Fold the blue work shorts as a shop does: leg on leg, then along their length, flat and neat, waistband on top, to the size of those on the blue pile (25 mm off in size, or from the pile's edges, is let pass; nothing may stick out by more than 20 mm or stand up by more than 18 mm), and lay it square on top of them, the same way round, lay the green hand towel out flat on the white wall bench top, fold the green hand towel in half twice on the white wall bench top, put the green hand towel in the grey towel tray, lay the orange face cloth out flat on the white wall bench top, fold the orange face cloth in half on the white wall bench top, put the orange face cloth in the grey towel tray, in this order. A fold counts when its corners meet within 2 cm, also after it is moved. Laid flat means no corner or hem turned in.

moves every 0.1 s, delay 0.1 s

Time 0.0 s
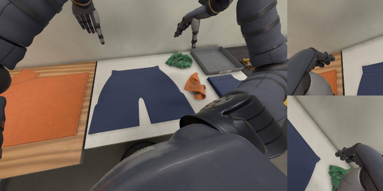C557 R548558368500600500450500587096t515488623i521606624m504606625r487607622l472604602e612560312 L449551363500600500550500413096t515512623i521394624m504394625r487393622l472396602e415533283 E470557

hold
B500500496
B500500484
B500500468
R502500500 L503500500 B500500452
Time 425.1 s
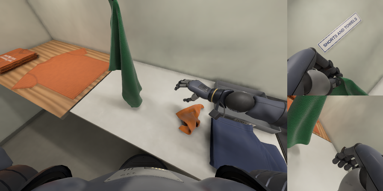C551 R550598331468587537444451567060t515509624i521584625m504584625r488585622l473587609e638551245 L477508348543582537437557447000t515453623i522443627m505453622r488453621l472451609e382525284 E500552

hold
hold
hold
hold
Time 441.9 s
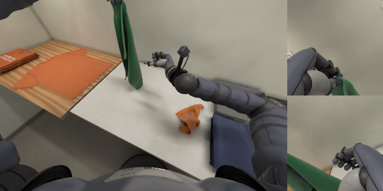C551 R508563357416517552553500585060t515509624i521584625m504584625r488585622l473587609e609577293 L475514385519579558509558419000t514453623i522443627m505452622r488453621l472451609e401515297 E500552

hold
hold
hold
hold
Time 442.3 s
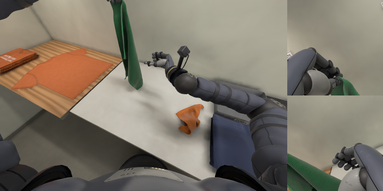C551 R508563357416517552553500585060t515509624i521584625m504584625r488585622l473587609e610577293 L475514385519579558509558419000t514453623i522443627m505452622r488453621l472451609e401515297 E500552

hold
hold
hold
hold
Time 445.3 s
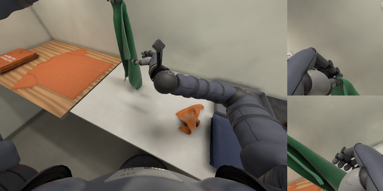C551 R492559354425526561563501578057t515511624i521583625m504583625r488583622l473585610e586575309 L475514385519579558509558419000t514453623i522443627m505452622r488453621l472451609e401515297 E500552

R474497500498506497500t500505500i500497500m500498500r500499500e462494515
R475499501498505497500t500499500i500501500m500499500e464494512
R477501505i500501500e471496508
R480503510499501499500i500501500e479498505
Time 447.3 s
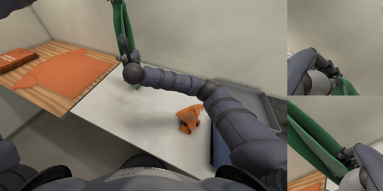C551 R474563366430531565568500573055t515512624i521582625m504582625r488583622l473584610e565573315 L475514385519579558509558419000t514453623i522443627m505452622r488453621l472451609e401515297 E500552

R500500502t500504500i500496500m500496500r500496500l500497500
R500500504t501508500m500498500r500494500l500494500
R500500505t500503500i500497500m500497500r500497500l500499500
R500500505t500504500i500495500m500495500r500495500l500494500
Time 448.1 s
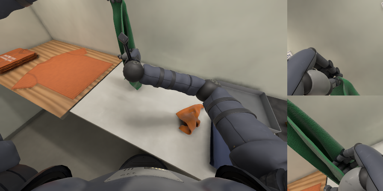C551 R474564369430531565568501573035t515523625i521572625m504572625r488571622l473573609e566573315 L475514385519579558509558419000t514453623i522443627m505452622r488453621l472451609e401515297 E500552

R504499503t500505500i500494500m500493500r500495500l500495500e504497500
R503500503t500510500i500489500m500488500r500491500l500491500
R503500503t500507501i500490501m500489501r500495500
R503500503t500505499i500498500m500499500r500496500l500496500
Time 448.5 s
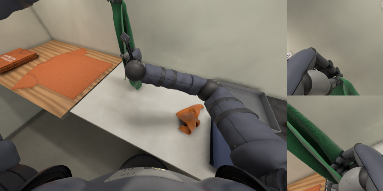C551 R475564371430531565568500573016t515531624i521563626m504563626r488563622l472565609e567573314 L475514385519579558509558419000t514453623i522443627m505452622r488453621l472451609e401515297 E500552

R503500502t501517494i500492497m500496498r500495500l500495500
R502500502t500504500i500494500m500494500r500495500l500494500
Rt499499501i500497500m500495500r500495500
Rt499495503i500498501m500496501r500495500l500494500
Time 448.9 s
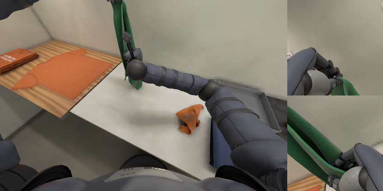C551 R476564372430531565568500573004t515539623i521557625m504557625r488558622l472559609e568573314 L475514385519579558509558419000t514453623i522443627m505452622r488453621l472451609e401515297 E500552

Rt500501501i500495500m500495500r500495500l500494500
R501499500i500496500m500495500r500495500l500494500
Rt500505500i500495500m500494500r500494500l500494500
Rt500506500i500494500m500494500r500495500
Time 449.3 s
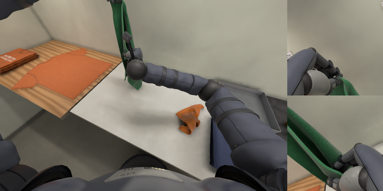C551 R477564372430531565568500573001t515538625i521554626m504553626r488552622l472552610e568573314 L475514385519579558509558419000t514453623i522443627m505452622r488453621l472451609e401515297 E500552

Rt500507500i500494499m500494499r500495500
Rt500507499i500493498m500496499
Rt502521492i499488495m501493496
Rt504535484i498482492m501489494
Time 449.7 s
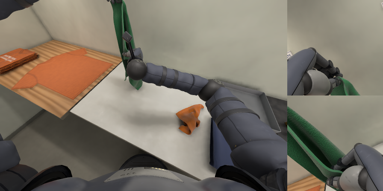C551 R477564372430531565568500573000t515537626i522552626m504551627r488547622l472549610e568573314 L475514385519579558509558419000t514453623i522443627m505452622r488453621l472451609e401515297 E500552

Rt505543477i497477489m501487492
Rt506543478m501487493
hold
hold
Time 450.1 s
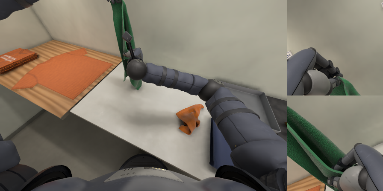C551 R477564372430531565568500573000t514539626i521552626m505551626r488547622l472549610e568573314 L475514385519579558509558419000t514453623i522443627m505452622r488453621l472451609e401515297 E500552

Ri498477489
hold
hold
hold
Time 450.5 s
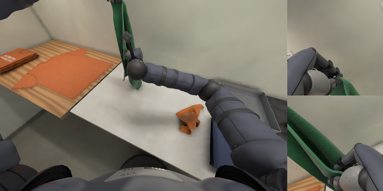C551 R476564372430531565568500573000t514539626i522552626m505551627r488547622l472549610e568573314 L475514385519579558509558419000t514453623i522443627m505452622r488453621l472451609e401515297 E500552

hold
hold
hold
hold
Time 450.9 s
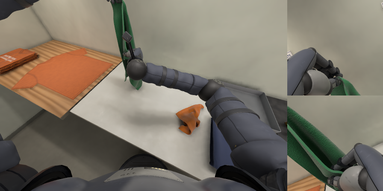C551 R476564372430531565568500573000t514539626i522552626m505551627r488547622l472549610e568573314 L475514385519579558509558419000t514453623i522443627m505452622r488453621l472451609e401515297 E500552

hold
hold
hold
hold
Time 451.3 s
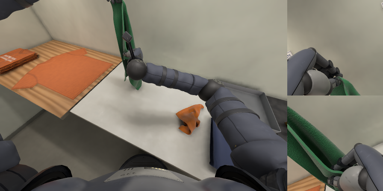C551 R476564372430531565568500573000t514539626i522552626m505551627r488547622l472549610e568573314 L475514385519579558509558419000t514453623i522443627m505452622r488453621l472451609e401515297 E500552

hold
hold
hold
hold
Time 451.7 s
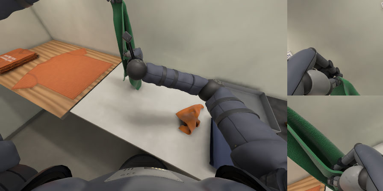C551 R476564372430531565568500573000t514539626i522552626m505551627r488547622l472549610e568573314 L475514385519579558509558419000t514453623i522443627m505452622r488453621l472451609e401515297 E500552

hold
hold
hold
hold
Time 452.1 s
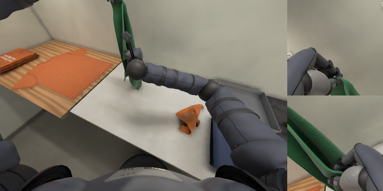C551 R476564372430531565568500573000t514539626i522552626m505551627r488547622l472549610e568573314 L475514385519579558509558419000t514453623i522443627m505452622r488453621l472451609e401515297 E500552

hold
hold
hold
hold
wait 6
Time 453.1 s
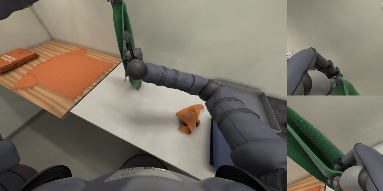C551 R476564372430531565568500573000t514539626i522552626m505551627r488547622l472549610e568573314 L475514385519579558509558419000t514453623i522443627m505452622r488453621l472451609e401515297 E500552

hold
hold
hold
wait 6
R507495496500498496500 L497496495499501500500
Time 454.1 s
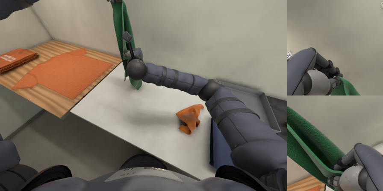C551 R476564372430531565568500573000t514539626i522552626m505551627r488547622l472549610e568573314 L475514385519579558509558419000t514453623i522443627m505452622r488453621l472451609e401515297 E500552

R513490492500496492500 L494492491498502501500
R517487490501495491500 L493491489498502501500
R517487489500495491500e521484499 L493492488498501501500
R516488490500495490500 L493494488498501501500e493495491
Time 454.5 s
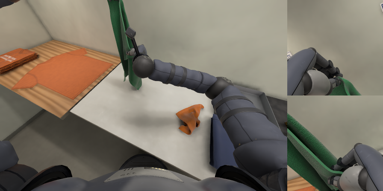C551 R483559368431539560563492577000t514539626i522551626m505551627r488547622l472549610e576568314 L472511381520581556506555417000t514453623i522443627m505452622r488453621l472451609e398514294 E500552

R515488490500495490500 L493494488498502501500e492495490
R514488490500495491500 L493495488498502500500
R514487489500495491500 L494495487498502500500
R514488489500495490500 L494496486498502501500
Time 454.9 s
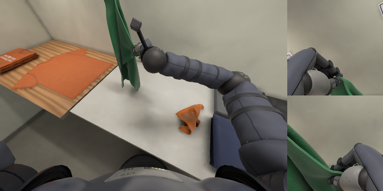C551 R489554363433549555555484582000t514539625i522551626m505551627r488547622l472549610e584561313 L469509375521582553504553415000t514453623i522443627m505452622r488453621l472451609e395513291 E500552

R514488489500495490500 L495498486498502501500
R514488489500495491500 L496499486498502501500
R513488489500495491500 L496499486498501501500
R513488489500496491500e516481494 L496500485498501501500
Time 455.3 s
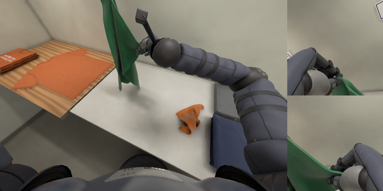C551 R495550358437558550546476585000t514540625i522551626m505551627r488547622l472549610e590555311 L467509369521584550501551414000t514453623i522443627m505452622r488453621l472451609e392513288 E500552

R513488488500495490500e514482494 L495501484498502501500
R513487488500495490500e514484493 L495502483498502501500
R512488488500495491500 L496504483497502501500
R512487488500495491500 L496503484
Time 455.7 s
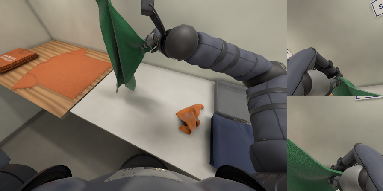C551 R501544353442567546536470588000t514540625i522551626m505551627r488547622l472549610e596548308 L465509362521586547498548412000t515453623i522443627m505452622r488453621l472451609e388513285 E500552

R512488487500495491500 L497505483498502501500
R512488487500495490500 L497505482498502501500
R511488487500496490500 L497505482498502501500e492500490
R510489486500496491500 L497505481498501501500
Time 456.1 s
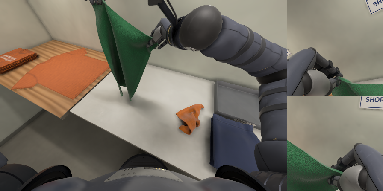C551 R507540348449575543525466590000t514540625i522551626m505551627r488547622l472549610e600542305 L464512355521587544495546411000t515453623i522443627m505452622r488453621l472451609e385514281 E500552

R509489486500495491500 L498506481497501501500
R509489486500495491500 L499507481497502500500
R509489486500495491500 L500507481498502500500
R508490486500495490500 L500508480498502501500
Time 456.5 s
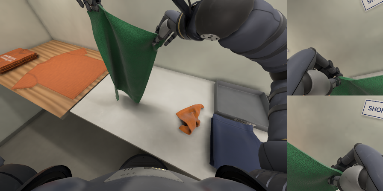C551 R511535341457581539514463592000t514540625i522551626m505551627r488547622l472549610e603537302 L463515346521589541493543410000t515453623i522443627m505452622r488453621l472451609e381515278 E500552

R507490485500495490500 L500508479498502501500
R507490485500495491500 L500509480498502501500
R507491486500496491500e504485493 L501510480498501501500
R506492486500496492500 L502511480498501501500
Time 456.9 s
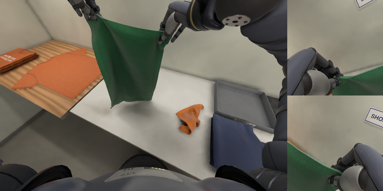C551 R514532335466587537502462592000t514540625i522551626m505551627r488547622l472549610e605531300 L463519337521590538490541409000t515453623i522443627m505452622r488453621l472451609e379517275 E500552

R505492485500496492500 L501511480498502501500
R505492485500496492500 L501511481498502501500
R504492486500496492500 L502512481498501501500e495500492
R504493487500496492500 L502512481498501501500
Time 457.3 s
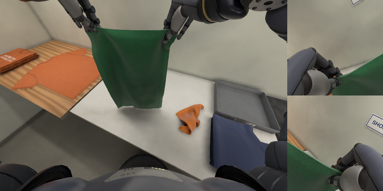C551 R517529329474590535492462592000t514540625i522551626m505551627r488547622l472549610e606527298 L464524329520591536487538409000t515453623i522443627m505452622r488453621l472451609e377518272 E500552

R504493487500496493500 L503511482498502500500
R502495492500497496500 L502506489
hold
hold
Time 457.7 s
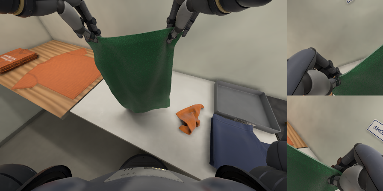C551 R518527325479592534486462592000t514540625i522551626m505551627r488547622l472549610e605524297 L465527324521592534486537408000t515453623i522443627m505452622r488453621l472451609e375519270 E500552

L500500501
R501500499
hold
hold
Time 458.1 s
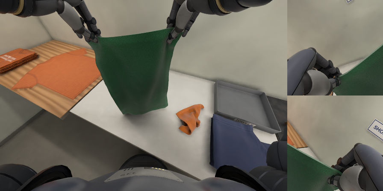C551 R518527325479592534486463592000t514540625i522551626m505551627r488547622l472549610e606524297 L465527324521592534486537408000t515453623i522443627m505452622r488453621l472451609e375519270 E500552

hold
hold
hold
R500500500
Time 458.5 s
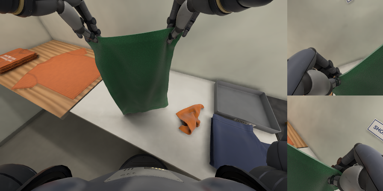C551 R518527325479592534486463592000t514540625i522551626m505551627r488547622l472549610e606524296 L465527324521592534486537408000t515453623i522443627m505452622r488453621l472451609e375519270 E500552

hold
hold
hold
hold
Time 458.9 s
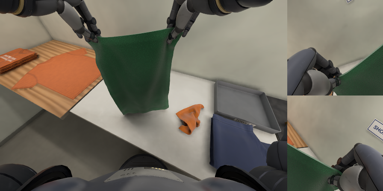C551 R518527325479592534486463592000t514540625i522551626m505551627r488547622l472549610e606524297 L465527324521592534486537408000t515453623i522443627m505452622r488453621l472451609e375519270 E500552

hold
hold
hold
hold
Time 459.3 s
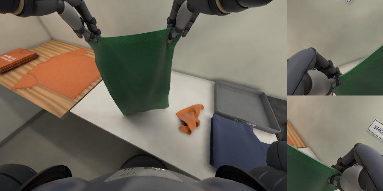C551 R518527325479592534486463592000t514540625i522551626m505551627r488547622l472549610e606524297 L465527324521592534486537408000t515453623i522443627m505452622r488453621l472451609e375519270 E500552

hold
hold
hold
hold
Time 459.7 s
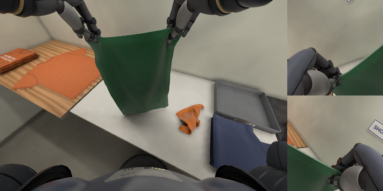C551 R518527325479592534486463592000t514540625i522551626m505551627r488547622l472549610e606524297 L465527324521592534486537408000t515453623i522443627m505452622r488453621l472451609e375519270 E500552

hold
hold
hold
hold
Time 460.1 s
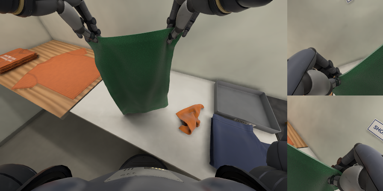C551 R518527325479592534486463592000t514540625i522551626m505551627r488547622l472549610e606524297 L465527324521592534486537408000t515453623i522443627m505452622r488453621l472451609e375519270 E500552

hold
hold
hold
hold
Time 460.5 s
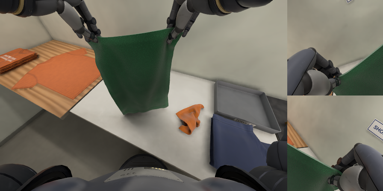C551 R518527325479592534486463592000t514540625i522551626m505551627r488547622l472549610e606524297 L465527324521592534486537408000t515453623i522443627m505452622r488453621l472451609e375519270 E500552

hold
hold
hold
hold
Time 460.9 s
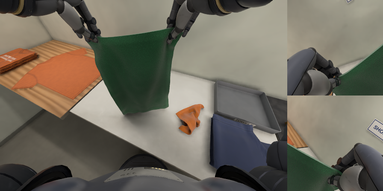C551 R518527325479592534486463592000t514540625i522551626m505551627r488547622l472549610e606524297 L465527324521592534486537408000t515453623i522443627m505452622r488453621l472451609e375519270 E500552

hold
R500508508499500500500 L500501508499500500500
R499517517497500500500 L501503517497500500500
R499520523496500500500 L501505522496500501500
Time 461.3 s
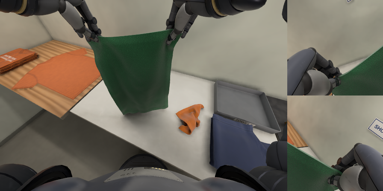C551 R518530329479592532486464592000t514540625i522551626m505551627r488547622l472549610e606527298 L465528328521592532486535407000t515453623i522444627m505452622r488453621l472451609e376519272 E500552

R500518525497500500500 L501507524497500501500
R500515524498500500500 L501508524498500500500
R500514523498500500500 L500510524498500500500
R500514524497500500500 L500511524497500500500e504502509
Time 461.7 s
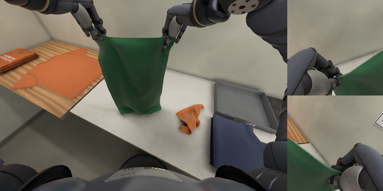C551 R518538339479594528486469594000t514540625i522551626m505551627r488547622l472549610e606533300 L465531338520594528485531406000t515453623i522444627m505452622r488453621l472451609e378520277 E500552

R500514526 L500512525e504502508
R500514526498500500500 L500513525498500500500
R500514525498500500500 L500514525
R500514524 L500513525499499500500
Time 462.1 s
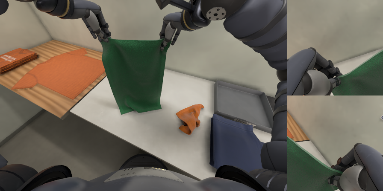C551 R518544350479595525486472595000t514540625i522551626m505551627r488547622l472549610e605538301 L465537348520595524485527405000t515453623i522444627m505452622r488453621l472451609e380522281 E500552

R500515524499500500500e497507503 L500514524499499500500
R500514524499500500500e497506503 L500514524499500500500
R500514524499500500500e496507504 L500515524499500499500
R500515524499500500500 L500515523499500500500
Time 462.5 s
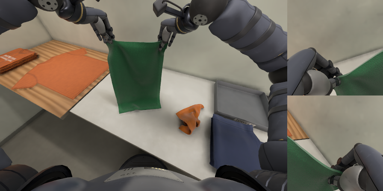C551 R517550360479595523485474595000t514540625i522551626m505551627r488547622l472549610e603541303 L465543359521595522486526404000t515453623i522444627m505452622r488453621l472451609e383525286 E500552

R500515524499500500500 L500516523499500500500
R500516523499500500500 L500516523499500500500
R500516523 L500517523499500500500
R501517522499501500500 L500518522499500500500e507505509
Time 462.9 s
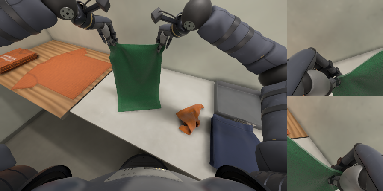C551 R517557371480596521485476596000t514540625i522551626m505551627r488547622l472549610e601545305 L465551369520596521486524404000t515453623i522444627m505452622r488453621l472451609e386528291 E500552

R500518522 L500518521499500500500e507503508
R500519521499500500500 L500518521499500500500e507506509
R500519521 L500519521
R500519520499500500500 L500520520499500500500
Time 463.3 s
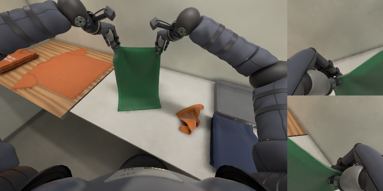C551 R518565380480596519486478596000t514540625i522551626m505551627r488547622l472549610e598549307 L465559378520596519486522404000t515453623i522444627m505452622r488453621l472451609e389530295 E500552

R500520520 L500520520499500500500
R500519520 L500520520
R500520519499500500500 L500519519499499500500
R500520518e492506504 L500520519
